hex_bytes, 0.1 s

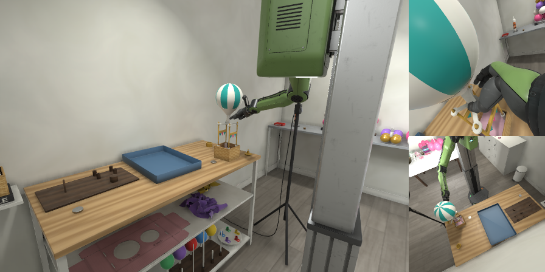R 197 230 1410, -75 54 38, 47 3 88, 49, tips 15 15 124, 24 79 126, 6 78 125, -10 40 64. Base. Camera 521, 0 25 97, 100 -1 0

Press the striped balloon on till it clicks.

7E77F177E79B76981F7E4800800800800800800800800800800800800800800800
